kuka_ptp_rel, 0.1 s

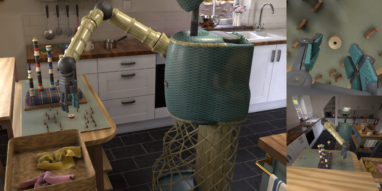R joints 124 14 48 96 125 59 113, 745 29 79, 0 0 -100, -80 -59 0, 57. Torso joints 588. Base. Camera 724 1599 741, -22 -91 -36, -97 23 1

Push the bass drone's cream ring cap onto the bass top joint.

PTP_REL {A1 -0.21, A2 -0.08, A3 -0.15, A4 0.08, A5 -0.19, A6 -0.31, A7 0.15}
